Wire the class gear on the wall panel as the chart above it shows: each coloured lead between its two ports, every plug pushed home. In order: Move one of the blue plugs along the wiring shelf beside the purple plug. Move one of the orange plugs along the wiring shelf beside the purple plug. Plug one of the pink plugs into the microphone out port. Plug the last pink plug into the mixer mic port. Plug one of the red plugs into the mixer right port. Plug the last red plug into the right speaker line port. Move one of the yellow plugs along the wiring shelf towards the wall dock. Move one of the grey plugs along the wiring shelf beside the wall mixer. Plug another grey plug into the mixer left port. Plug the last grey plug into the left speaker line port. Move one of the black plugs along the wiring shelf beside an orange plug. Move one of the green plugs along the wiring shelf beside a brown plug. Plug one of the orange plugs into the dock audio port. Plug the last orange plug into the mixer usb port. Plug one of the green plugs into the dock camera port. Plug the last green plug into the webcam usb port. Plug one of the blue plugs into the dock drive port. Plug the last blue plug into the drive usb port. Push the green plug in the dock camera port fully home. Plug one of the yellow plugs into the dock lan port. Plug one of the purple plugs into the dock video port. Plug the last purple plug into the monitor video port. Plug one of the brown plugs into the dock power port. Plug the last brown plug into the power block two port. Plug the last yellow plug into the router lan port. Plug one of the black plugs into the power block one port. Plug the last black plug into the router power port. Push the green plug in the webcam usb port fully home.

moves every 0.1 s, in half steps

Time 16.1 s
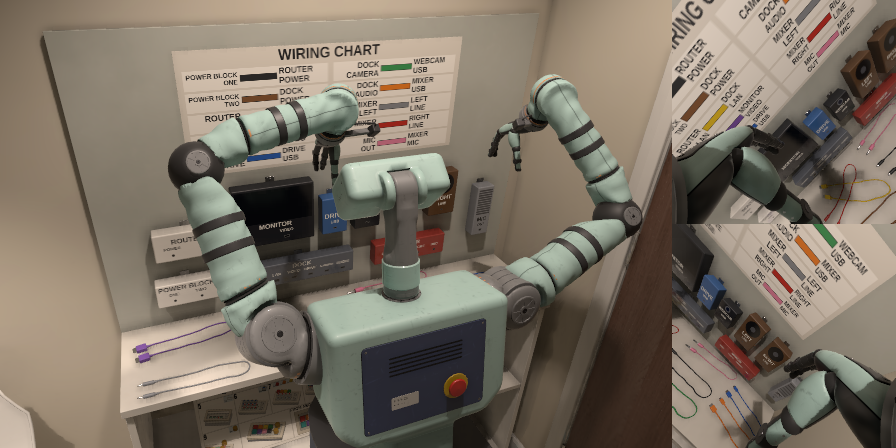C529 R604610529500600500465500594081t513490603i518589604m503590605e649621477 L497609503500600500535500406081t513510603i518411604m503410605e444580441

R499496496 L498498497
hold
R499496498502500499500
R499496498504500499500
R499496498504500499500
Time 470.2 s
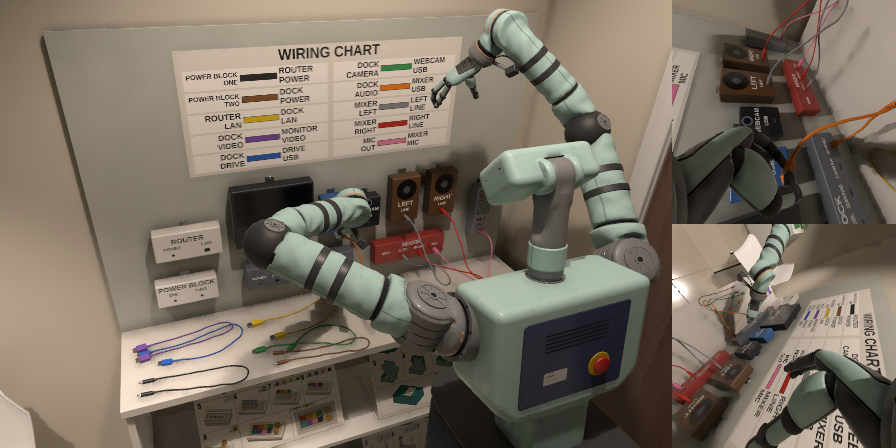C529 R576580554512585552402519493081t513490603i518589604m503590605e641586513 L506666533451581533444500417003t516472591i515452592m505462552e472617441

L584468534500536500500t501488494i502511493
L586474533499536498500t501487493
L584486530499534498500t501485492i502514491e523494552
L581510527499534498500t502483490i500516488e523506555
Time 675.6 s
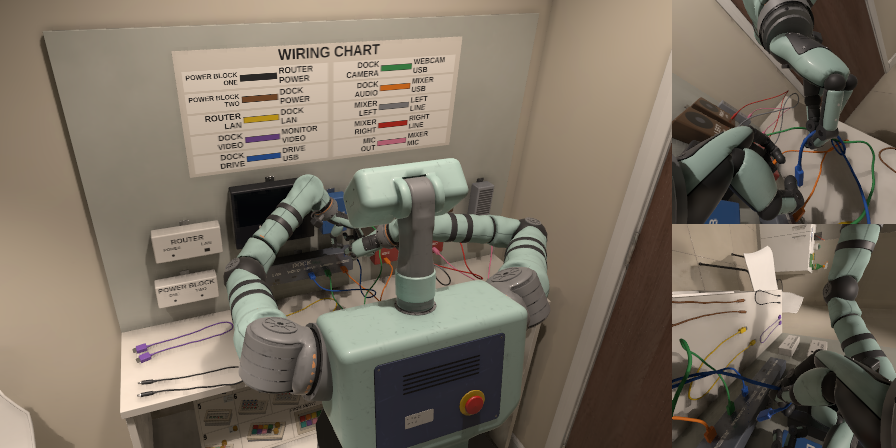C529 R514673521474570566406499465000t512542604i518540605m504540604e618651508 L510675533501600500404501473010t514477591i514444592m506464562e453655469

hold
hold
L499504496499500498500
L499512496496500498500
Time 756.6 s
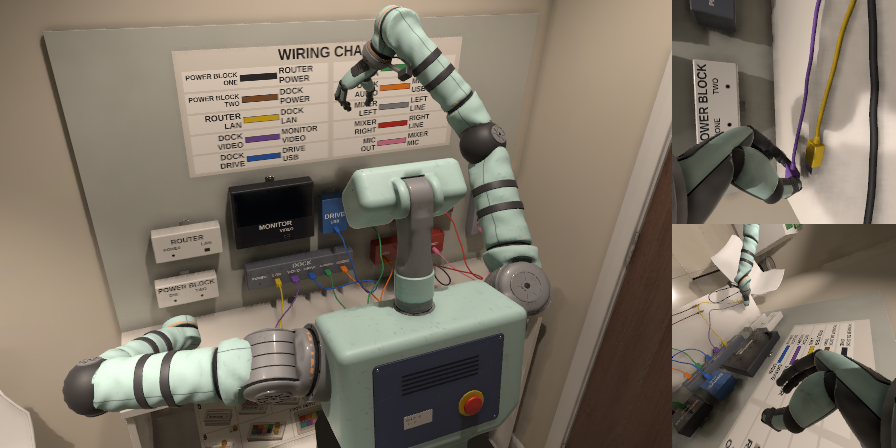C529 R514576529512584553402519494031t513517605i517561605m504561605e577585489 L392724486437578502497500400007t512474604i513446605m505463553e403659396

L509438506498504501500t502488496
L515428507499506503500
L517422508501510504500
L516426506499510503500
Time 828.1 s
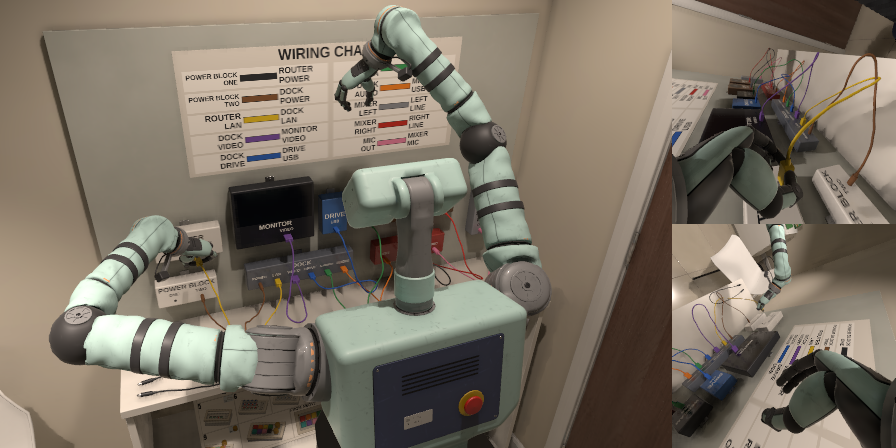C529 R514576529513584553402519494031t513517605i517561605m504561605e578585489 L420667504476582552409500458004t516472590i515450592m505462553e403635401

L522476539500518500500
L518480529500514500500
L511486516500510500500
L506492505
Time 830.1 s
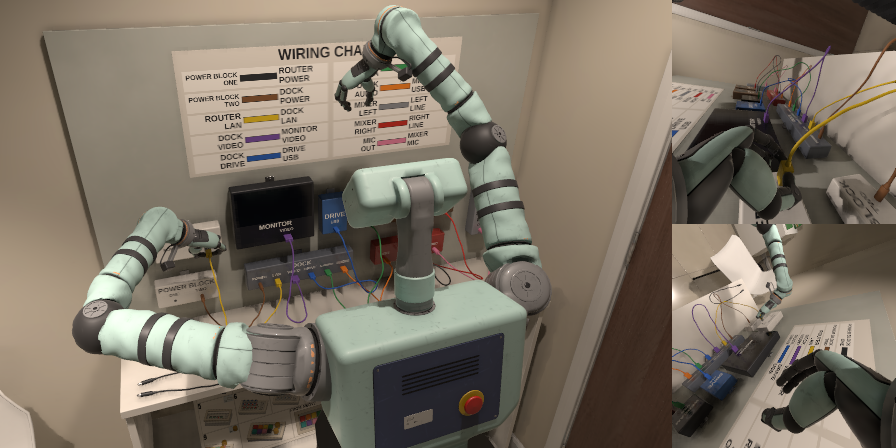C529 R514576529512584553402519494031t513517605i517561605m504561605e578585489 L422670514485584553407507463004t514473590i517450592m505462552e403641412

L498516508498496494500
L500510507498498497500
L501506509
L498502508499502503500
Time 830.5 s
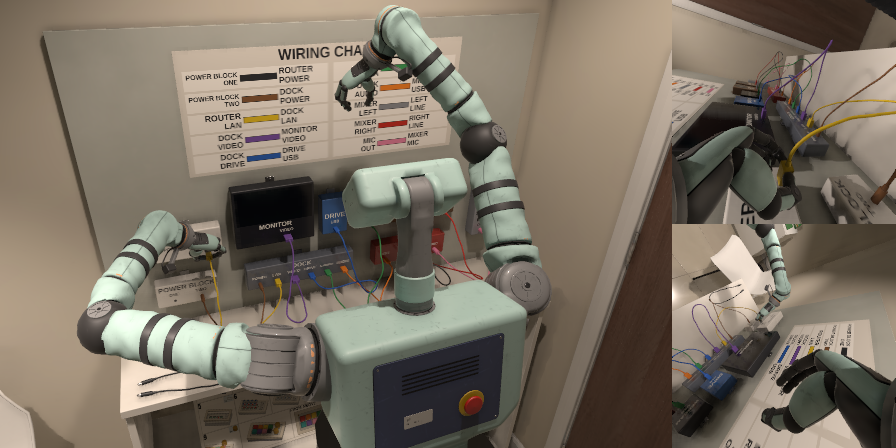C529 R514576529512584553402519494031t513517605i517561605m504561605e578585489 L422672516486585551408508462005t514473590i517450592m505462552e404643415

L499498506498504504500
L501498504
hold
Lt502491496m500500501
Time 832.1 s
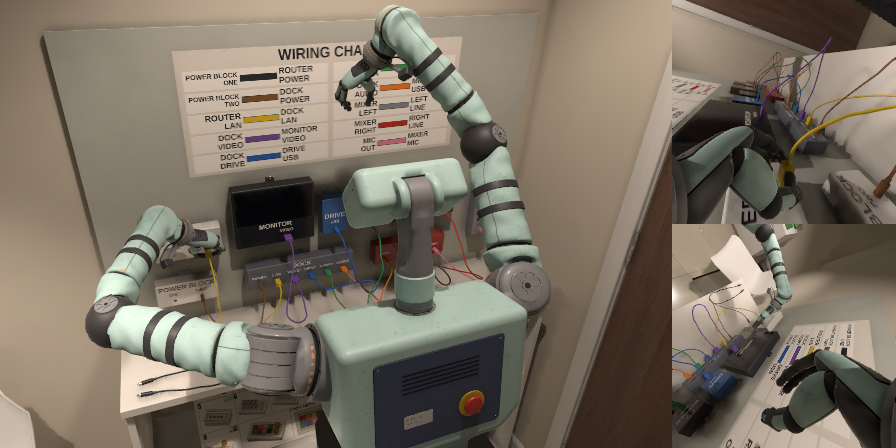C529 R514576529512584553402519494031t513517605i517561605m504561605e578585489 L421672519487586550407507464005t516473590i517450592m505462553e405644419

Lt501488494i501513492
L501498502t501486493i501515491
Lt501487494i500513492
Lt502485493i501514491
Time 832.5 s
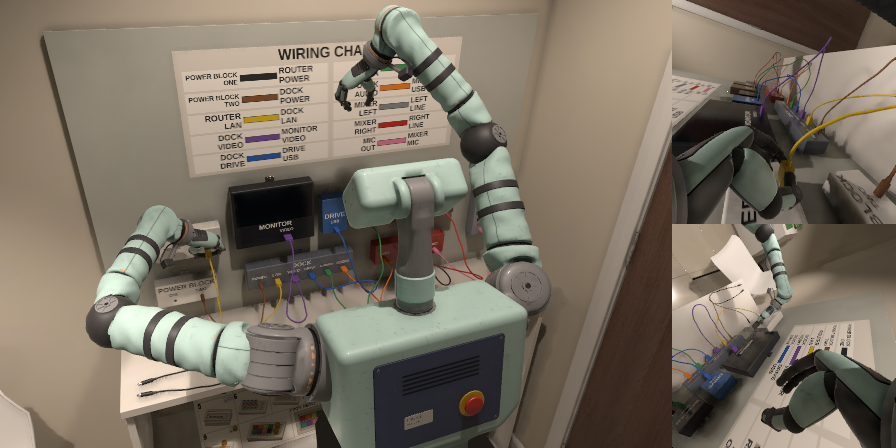C529 R514576529512584553402519494031t513517605i517561605m504561605e578585489 L421672519487586550407506464005t516473590i516450592m505462553e405644419

L499498503t503482491i503517488
L496498505t503480489i504519486
L494500509t502479488
L492500510
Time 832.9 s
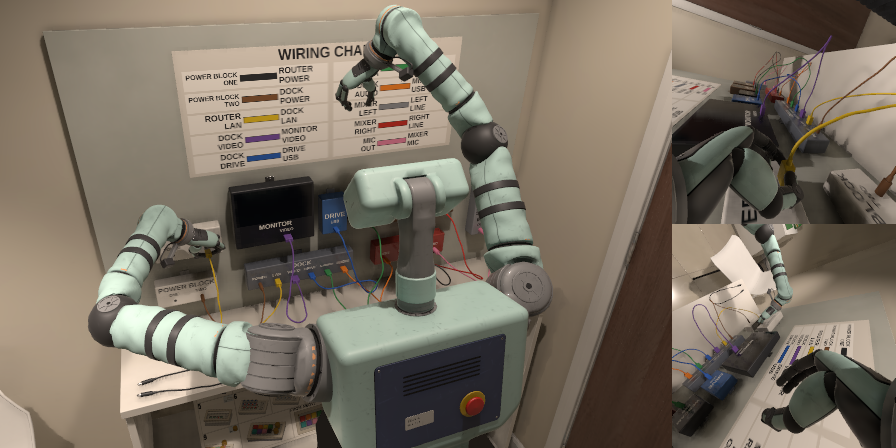C529 R514576529512584553402518494031t513517605i517561605m504561605e577585489 L420672520487586550407506465005t516473590i515450592m505462553e405645420

L492500510
L491500511
L492500513498500501500
L492502513
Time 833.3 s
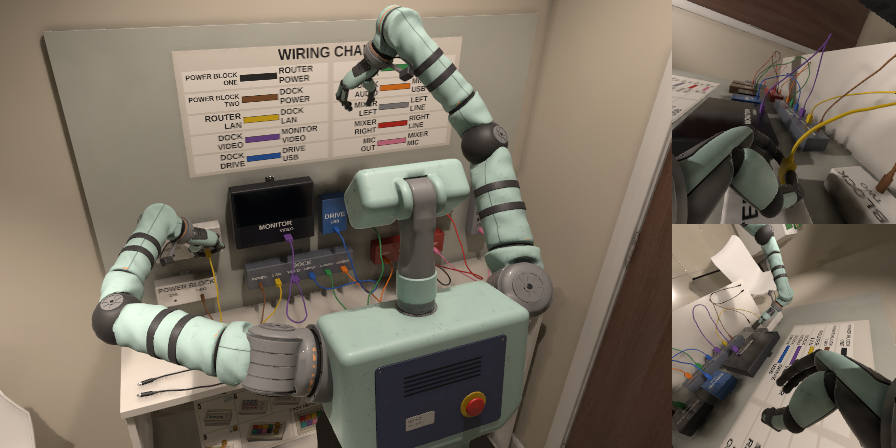C529 R515576528512584553402518494031t513517605i517561605m504561605e577585489 L420673521487586549406506465005t518473590i515450592m505462553e406645422

L492502513
hold
hold
hold
L493500507
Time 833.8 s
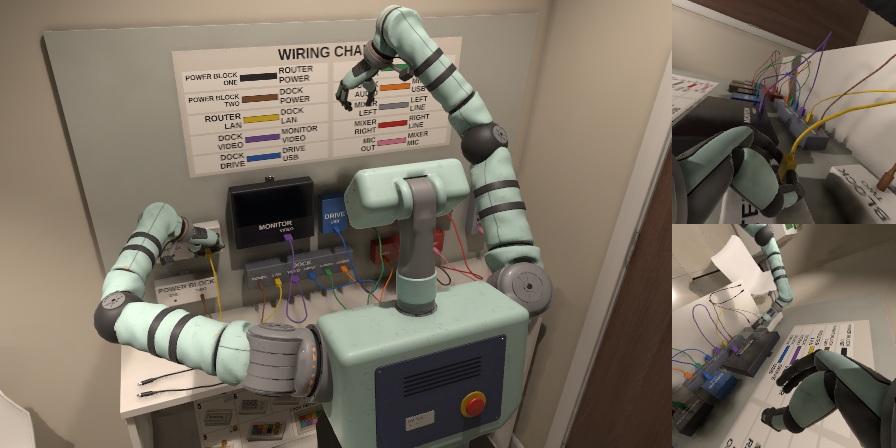C529 R515576529512584553402518494031t513517605i517561605m504561605e577585489 L420673522487586549406505465005t518473590i515450592m505462553e406645424

hold
L491500508
L492500510
L492500510
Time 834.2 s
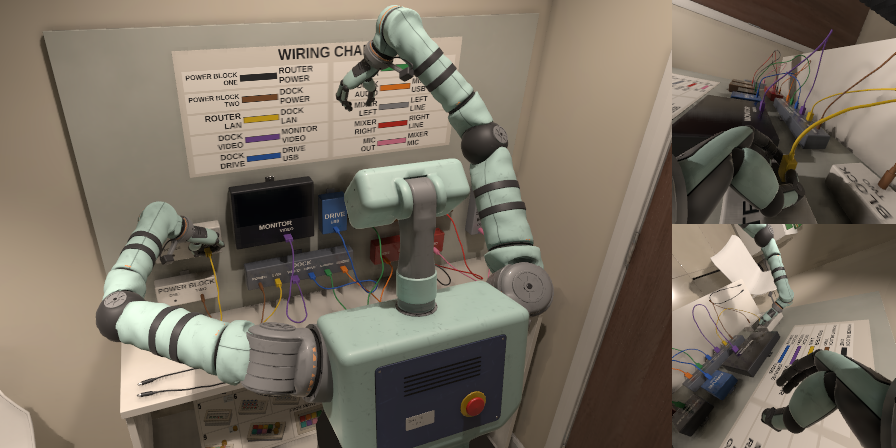C529 R515576529512584553402518494031t513517605i517561605m504561605e577585489 L419673523487586549406505465004t519473590i515450592m505462553e407645424

L491500508
hold
hold
L493502507
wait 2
L497500502t499489495i502511494
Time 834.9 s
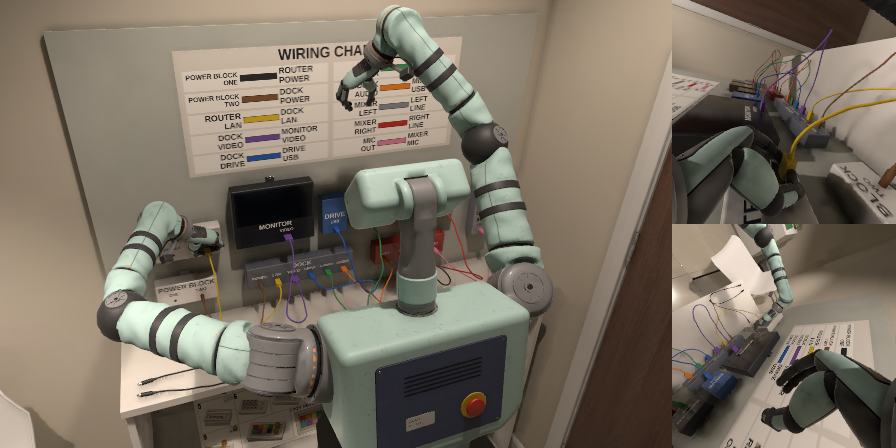C529 R515576528512584553402518494031t513517605i517561605m504561605e577585489 L419673523487586549406505465004t519472590i515449592m505462553e407645425

L501498497t501500500i500501500
L501498497500500500500t500501500i500499500
L501496497t500502500i500498500
L503486491t500503500i500498500
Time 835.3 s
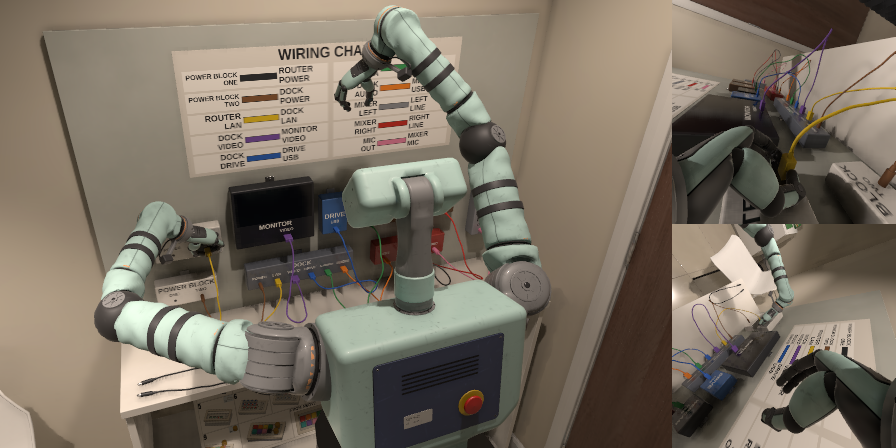C529 R514576529513584552402519494031t513517605i517561605m504561605e577585489 L419673523487586549406505465006t519474590i515448592m505462553e407645424

L506474481t500503500i500497500
L499466467500494500500i500497500
L490464454498488501500t499502500m500500501e488468455
L475470435497480502500t498501500m500501504
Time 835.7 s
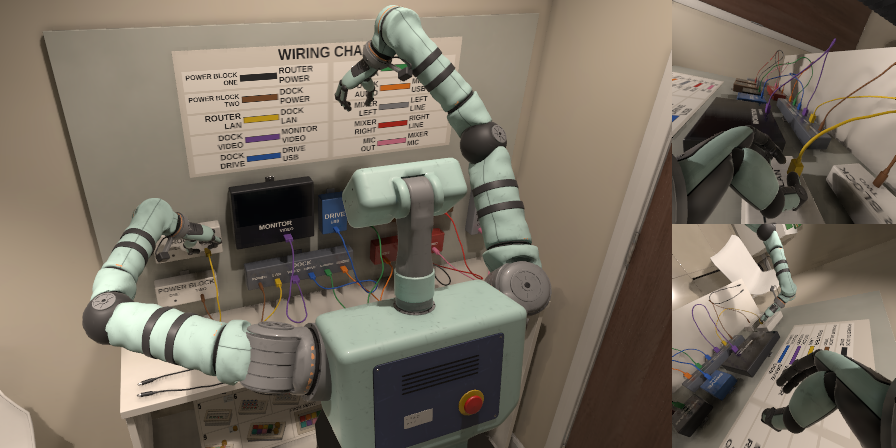C529 R514576529512584553402518494031t513517605i517561605m504561605e578585489 L418667517484586548408505461011t519476590i515445592m505462553e404640417

L462474420496472505500t497501500m500502506
L460478421496472505500t497500500m500501506
L467482435497478502500m500500505
L482490464497488502500m500500504
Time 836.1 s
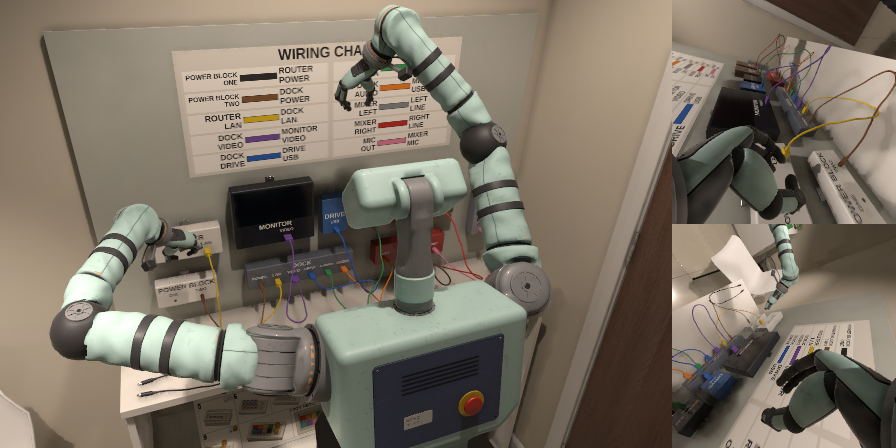C529 R514576529512584553402519494031t513517605i517561605m504561605e578585489 L409662500472586542417501444011t516477590i515444592m505464560e403632398

L495496489498496501500t499500500
hold
hold
L494514485498486497500i500501499
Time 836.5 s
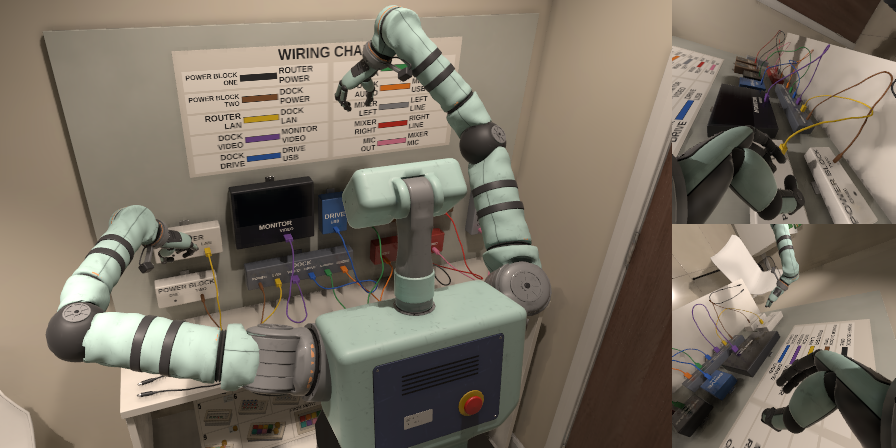C529 R514576529512584552402519494031t513517605i517561605m504561605e577585489 L408663499471587541419500442010t515477590i515444592m505464562e403631397

L486534469497470495500t500497499i500503498
L483542465497466495500t500499500i500501499
L483542468497468495500t500497499i500503499
L483544468497466495500t500495498i501505498m500500498
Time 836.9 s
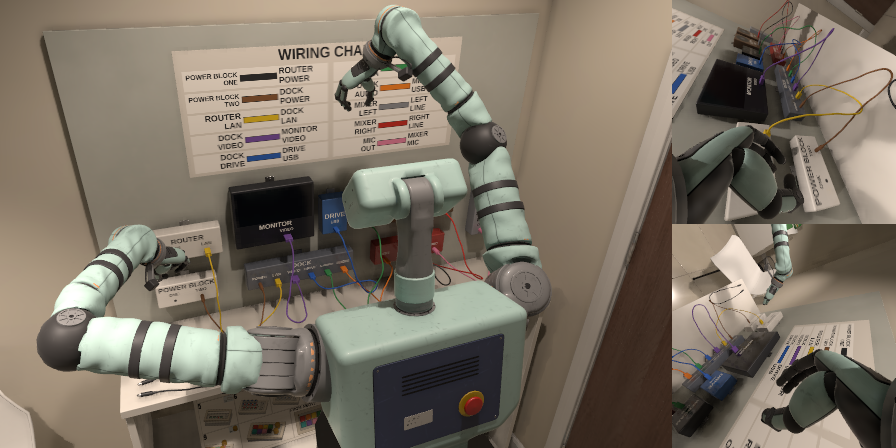C529 R514576529512584553402519494031t513517605i517561605m504561605e578585489 L404670493467588533432502426008t515475590i515446591m505464562e404628390

L483544468497466495500t500493497i501507497m500500497
L483542468497466495500t500502501i500498501m500500501
L482542466497466495500
L482542466497466495500m500500502
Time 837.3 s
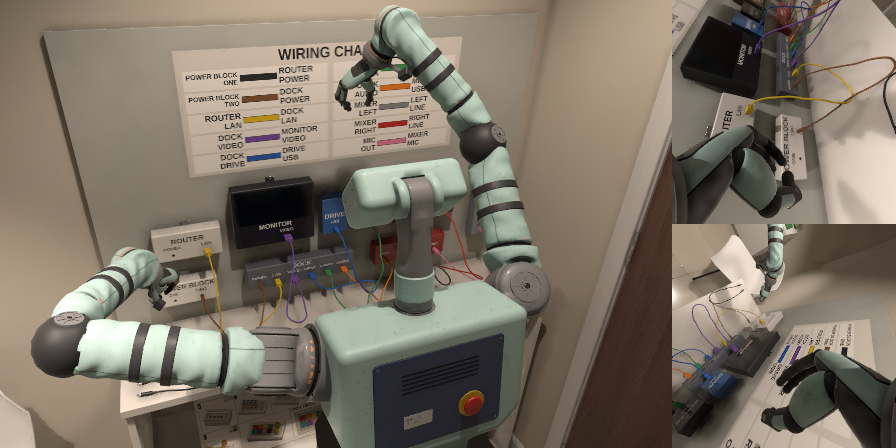C529 R514576529512584553402519494031t513517605i517561605m504561605e577585489 L399682485463591520457502410005t515473589i515448590m505464562e406626385

L483542468497466495500
L484544470497466495500
L484544473498466497500
L487546475498466497500
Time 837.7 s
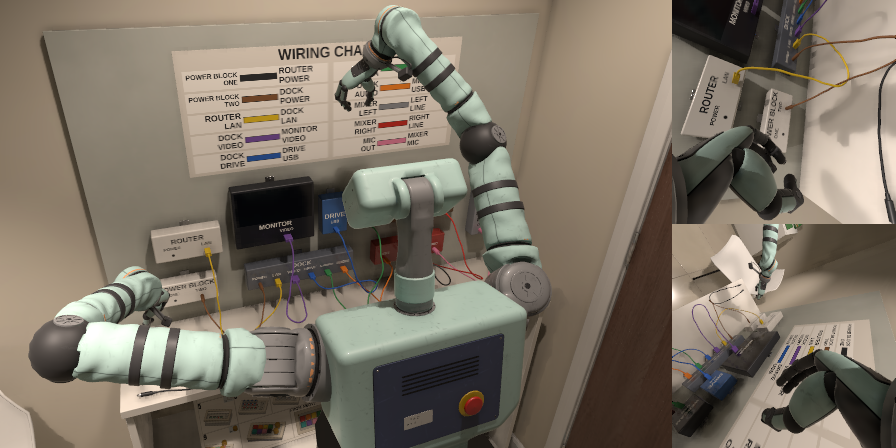C529 R514576529512584553402519494031t513517605i517561605m504561605e577585489 L395692479463592509479501402008t515476590i515446591m505464562e406626383

L490546475499466496500
L491546477499466496500
L492546478501464497500
L492548478501464497500
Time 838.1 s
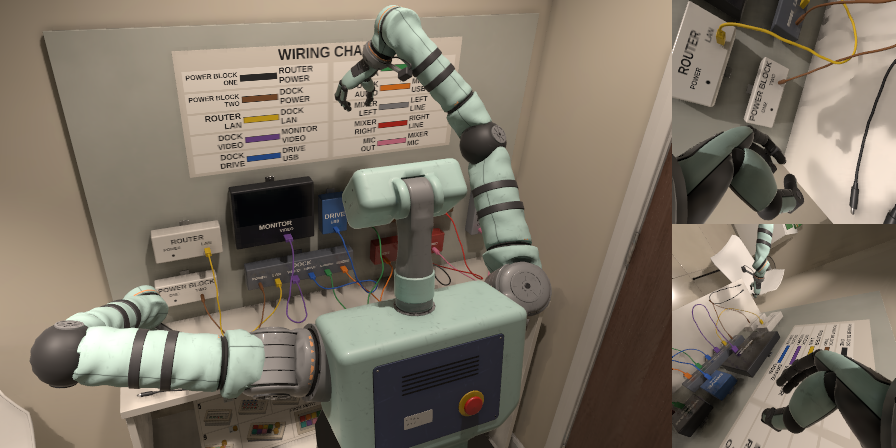C529 R514576529512584553402519494031t513517605i517561605m504561605e577585489 L392704473465594498508501400008t515476590i515446591m505464562e405630384

L492548478501466497500
L492548478499466498500
L494546480499466498500
L495542482501468497500
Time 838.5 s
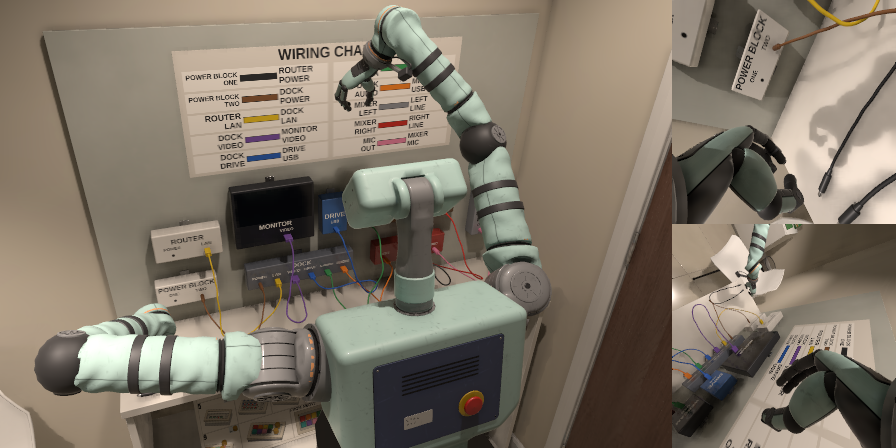C529 R514576529512584553402519494031t513517605i517561605m504561605e577585489 L390714469469594490531500405008t515476590i515446591m505464562e403637387

L497534485502474499500
L499516491500486500500
hold
L502496499
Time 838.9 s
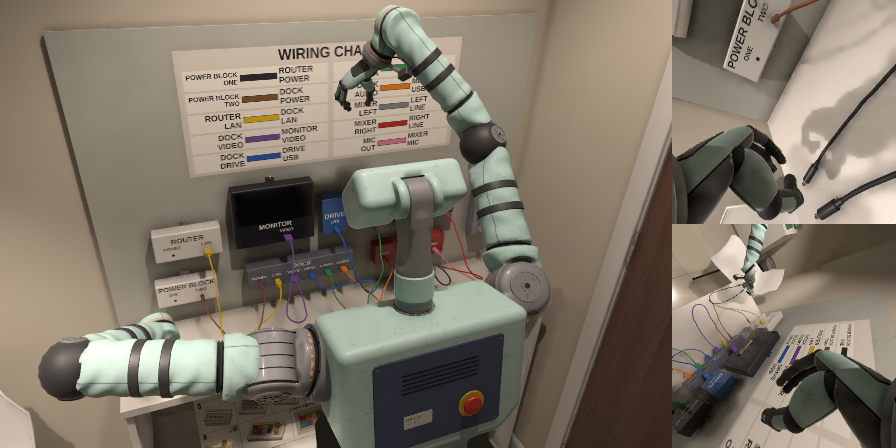C529 R514576529512584553402519494031t513517605i517561605m504561605e577585489 L389721466472595486545500411008t515476590i515446591m505464562e403640388

hold
hold
L502516499
L501534497499498503500e497526514
L502534499e497526514
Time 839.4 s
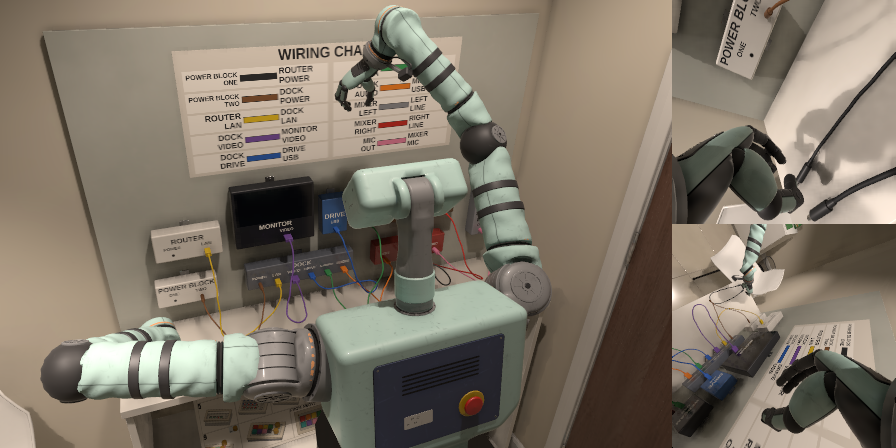C529 R514576529512584553402519494031t513517605i517561605m504561605e578585489 L388725466471595485546500411008t515476590i515446591m505464562e402643389

L502526499e499526513
L502522499499500503500e498518508
L502516499e500518510
L502510499
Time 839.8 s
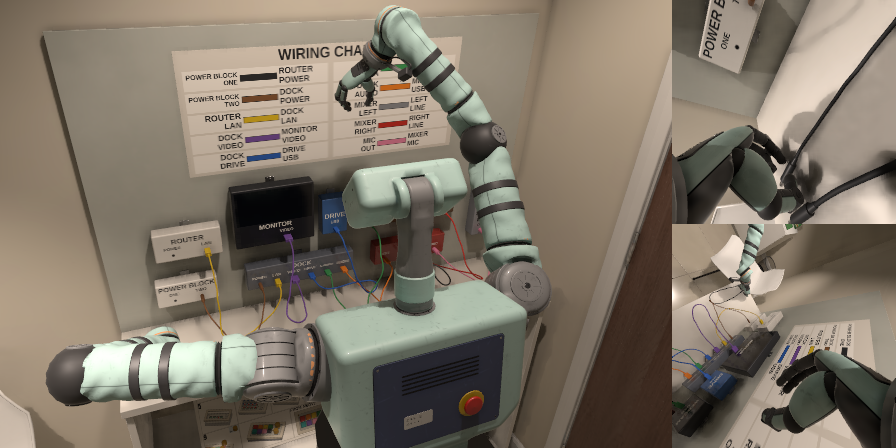C529 R514576529512584553402519494031t513517605i517561605m504561605e578585489 L388731466470594485546500411008t515476590i515446591m505464562e402647391

L502506499
hold
hold
Li499500501
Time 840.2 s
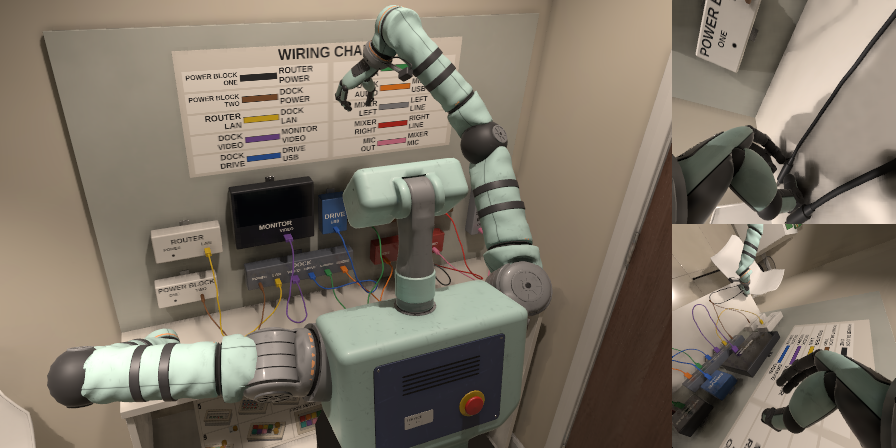C529 R514576529512584553402518494031t513517605i517561605m504561605e578585489 L388732466470594485546500411008t515476590i515446591m505464562e402648391

Lt500500501
L503500498t500498501i500502501
Lt500495501i500504501
hold
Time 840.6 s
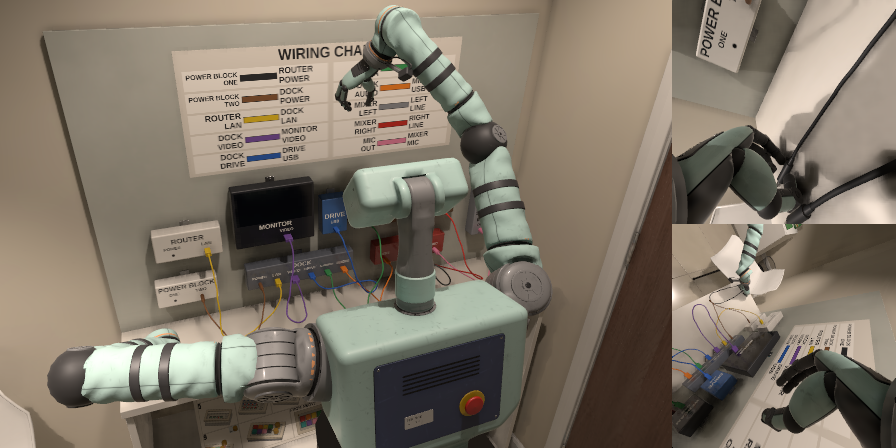C529 R514576529512584553402518494031t513517605i517561605m504561605e578585489 L388732466470594485546500411006t514474591i515447591m505464562e402648391

Li500505500
Li501505501
hold
Lt501502499i500499500
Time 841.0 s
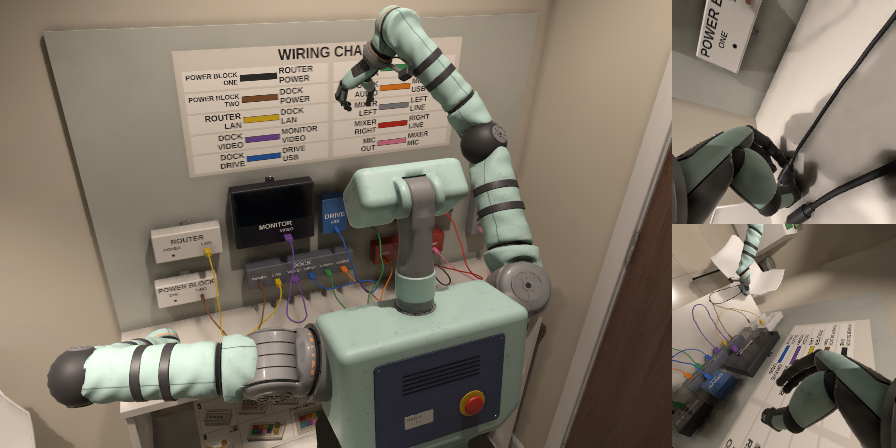C529 R514576529512584553402518494031t513517605i517561605m504561605e578585489 L388731466470594485546501411001t514471591i516452592m505464562e402648391

Lt501499498i500501498m500500499
Lt501498498i500502498m500500497
Lt500497499
Li500503500m500500497
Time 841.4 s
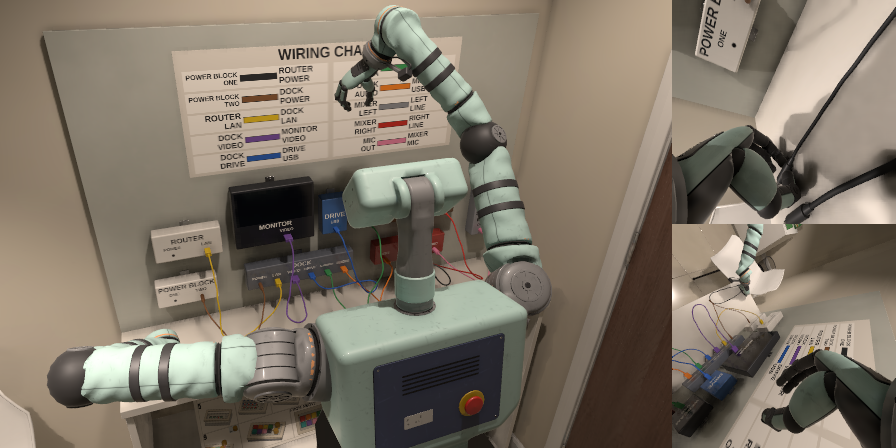C529 R514576529512584553402519494031t513517605i517561605m504561605e578585489 L388732466470594485546500411001t515471589i516452590m506464560e402648391

Lm500500497
hold
Lm500500497
hold
Lt501495499i501505499m500499498
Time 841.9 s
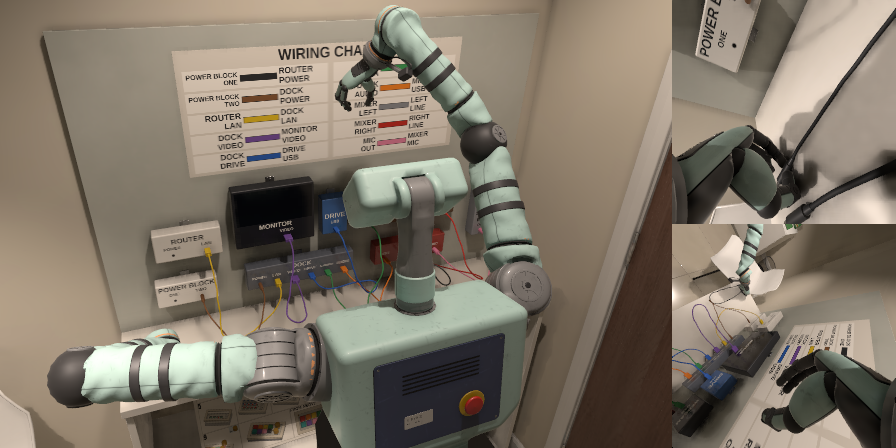C529 R514576529512584553402519494031t513517605i517561605m504561605e578585489 L388732466470594485546500411000t514471590i516452591m506464556e402648391

L500496500t502490495i502510495
L499490503t502484491i503515491
L499484503t502482489i503516489m500499499
L501478502t502485492i503513492m500499498
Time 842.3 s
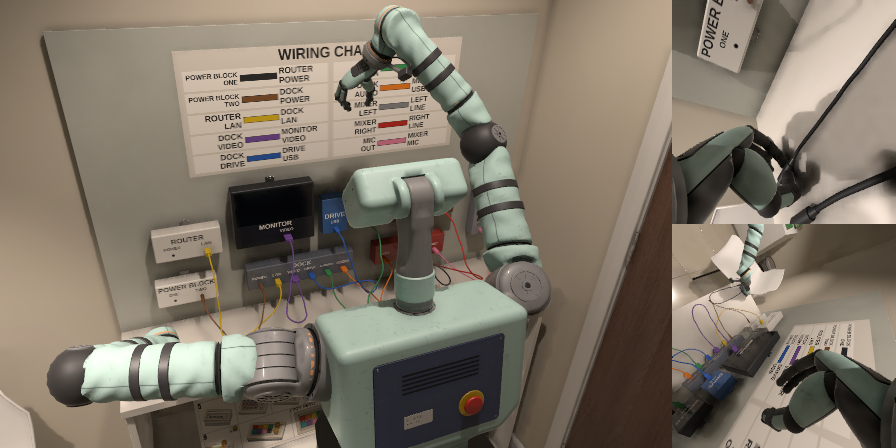C529 R514576529512584553402519494031t513517605i517561605m504561605e578585489 L388731467470594485546500411000t515471590i516453591m506463555e402647391

L502474503t501490495i501509495
L501470504t501493497i501508496m500500498
L499470506
L498472508
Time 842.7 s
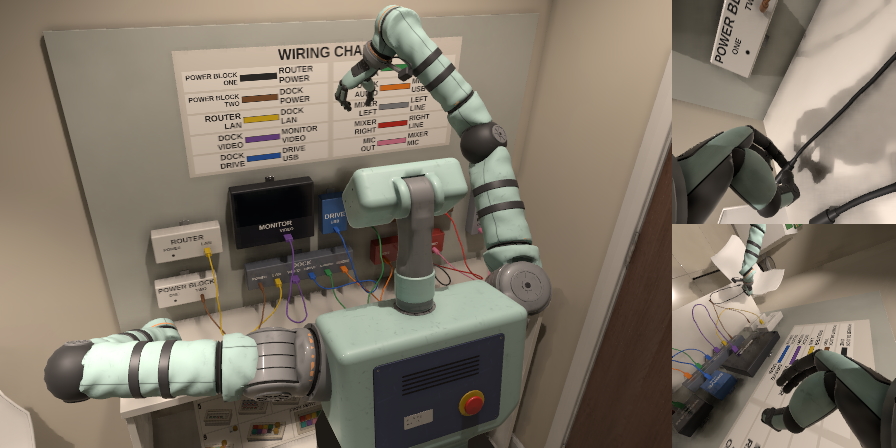C529 R514576529512584553402518494031t513517605i517561605m504561605e578585489 L387726468470594485546500411000t514470590i515453592m506462553e402644391

L499480506
hold
hold
hold
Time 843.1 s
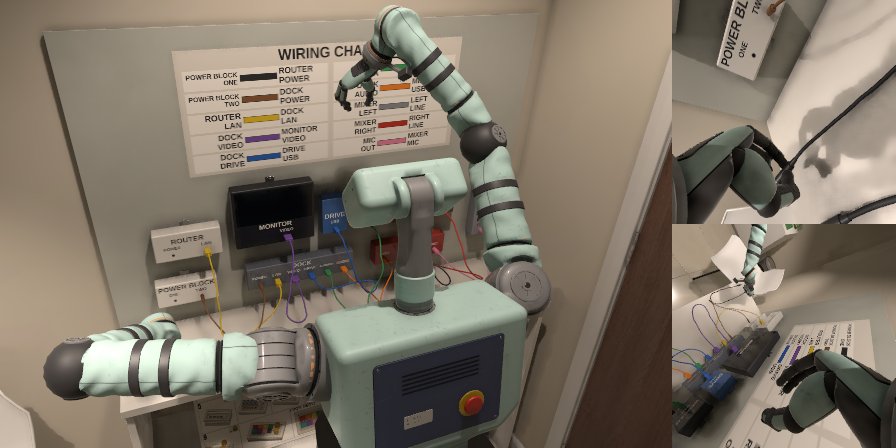C529 R514576529512584553402519494031t513517605i517561605m504561605e578585489 L387723469470594485546500411000t514470590i515453592m506462552e402643391

L501486509502514499500
L501476519502528499500
L500472522500534500500
L501472523499534498500
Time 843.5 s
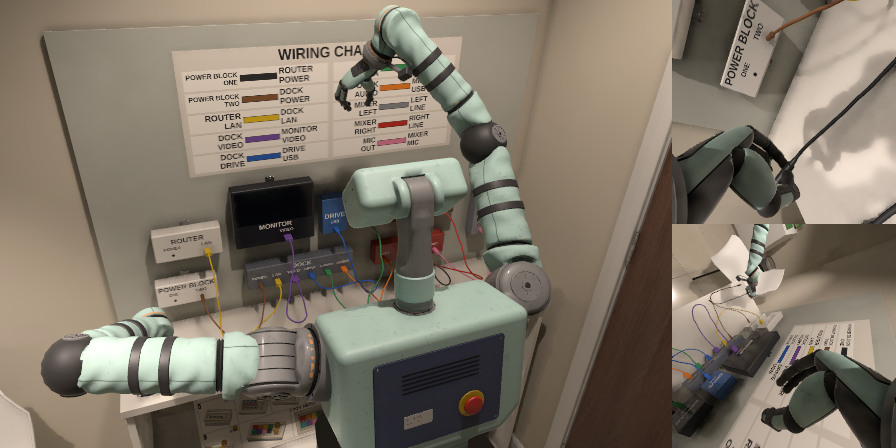C529 R514576529512584553402519494031t513517605i517561605m504561605e578585489 L387719473468594491527500404000t514470590i515453592m506462552e402641390

L501472523501534497500
L500472522501534497500
L500474522502534499500
L501474523502534499500t502491496i502509494
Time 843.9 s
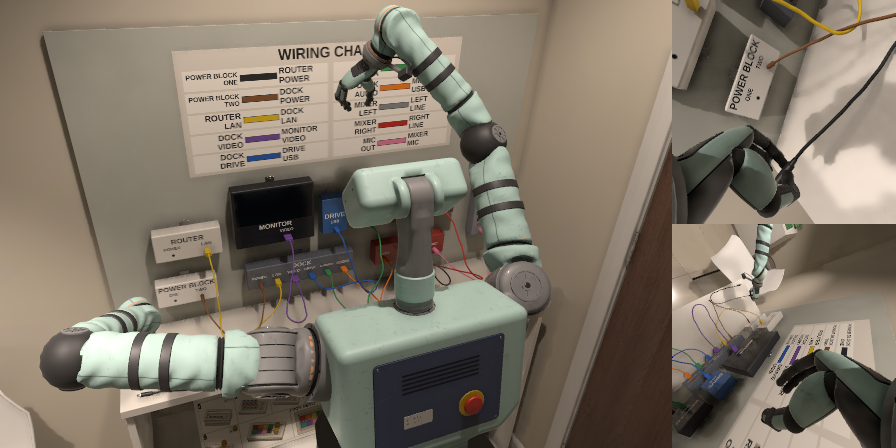C529 R514576529512584553402519494031t513517605i517561605m504561605e578585489 L386714479469595500501500400000t514470590i515453592m506462552e403638390

L503478522501534497500t502490495i502511493
L506480520499534498500t502488494i503512492
L508482519500534500500t502486492i503514490
L508482519500534500500t502484491i502515489
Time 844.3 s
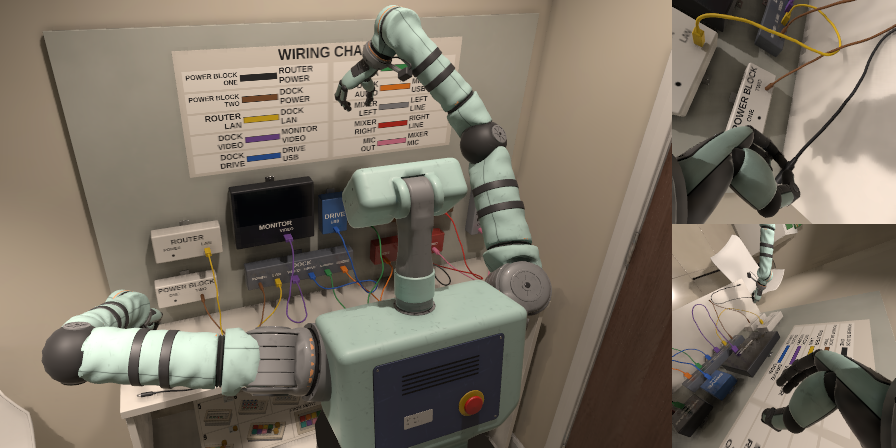C529 R514576529512584553402519494031t513517605i517561605m504561605e578585489 L387710484471595507476500403000t515470590i516454591m506462552e403637392

L511484519500534500500t502486493i503513491
L512486518499534498500t502488494i503512492
L512486518501534497500t502487493i503514490
L514486520501536497500t502488494i503512492
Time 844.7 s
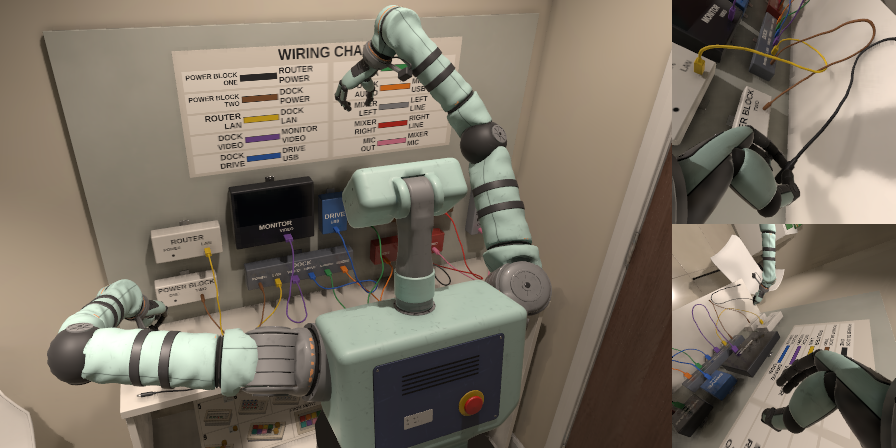C529 R514576529512584553402519494031t513517605i517561605m504561605e578585489 L389708489475596514451500413000t514470590i516454591m506462552e402640395

L512488521500534500500t502486493i503514490
L511486519500534500500t503485492i504515489e500518532
L514486520499534498500t503483490i504516487
L515490521499534498500
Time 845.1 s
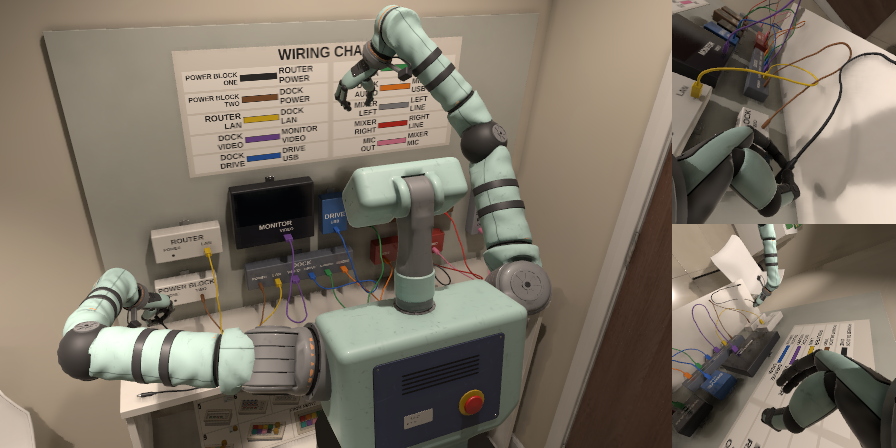C529 R514576529512584553402519494031t513517605i517561605m504561605e578585489 L391706493479596519432500426000t515470590i516454591m506462552e402644401

L515496526500534500500
L514502531500534500500
L515506536500532500500
L518510536499532503500
